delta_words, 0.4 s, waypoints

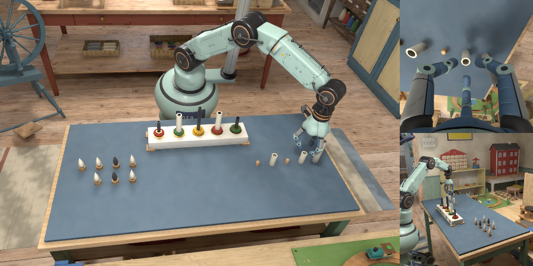R 457 817 808, 0 100 0, 98 0 -20, 38, tips 0 -27 147, 23 14 147, -23 14 146. Base. Camera 913, 4 69 72, 100 -6 0

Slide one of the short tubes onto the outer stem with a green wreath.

R down 19 tipaway 0 open 1i500500500m500500500
